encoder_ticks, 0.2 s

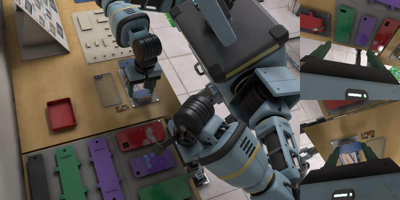R joints 135 13 -88 113 -78 90 11, 378 9 67, 1 0 -100, 100 0 1, 69. L joints 135 69 -73 123 110 -111 58, 391 326 152, 0 0 -100, 0 -100 0, 110. Torso joints 318. Base. Camera 654 612 867, -29 -55 -79, -93 35 9
3585,2194,1042,3337,1159,3068,2171,69,3586,2836,1217,3447,3302,786,2711,110,318,0,0,2048

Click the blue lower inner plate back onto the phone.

3587,2221,1031,3396,1162,3053,2200,63,3584,2836,1216,3448,3300,787,2710,110,319,0,0,2048
